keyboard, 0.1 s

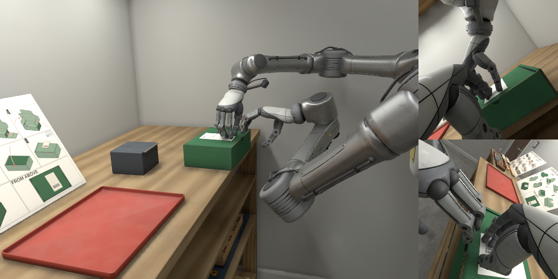R 67 288 1136, -2 100 -1, -59 -2 -81, 21, tips 16 33 134, 25 69 135, 6 69 135, -11 70 131. L 142 292 1100, -54 82 21, 76 57 -29, 64, tips 12 -11 134, 25 -91 136, 7 -91 135, -11 -91 131. Base. Camera 1226, -1 26 97, 100 4 0

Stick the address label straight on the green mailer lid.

R> r1 z2 index 0 1 0 middle 0 1 0 ring 0 1 0 L> x1
